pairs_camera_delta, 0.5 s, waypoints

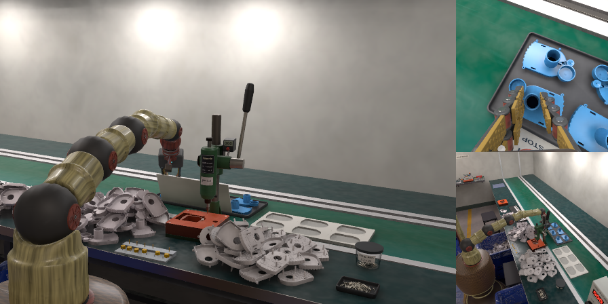R -220 139 2046, -5 79 61, 100 3 4, 27. Base. Camera 596, 3 -98 -20

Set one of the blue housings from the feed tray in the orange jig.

position x=+12 y=-132 z=-90 grip=-11 | base forward=+0 left=+0 turn_left=+0.0
